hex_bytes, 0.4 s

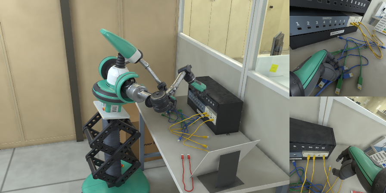R 361 728 1616, 6 98 19, 96 0 -29, 14, tips 15 26 124, 15 67 125, 7 44 74, -10 40 66, -21 39 59. L 212 991 1956, -18 70 -69, -98 -11 14, 0, tips 16 -40 121, 18 -56 124, 6 -44 71, -10 -40 63, -21 -39 57. Base. Camera 1776, 0 41 91, 100 0 0

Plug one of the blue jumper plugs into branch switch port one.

800800800800800800D8A8008008008008008008008008008008008008008008007EE7FA810800800800FFF7F584382A7F57D98188017FE7CA8018017DA8057F67E1800800800
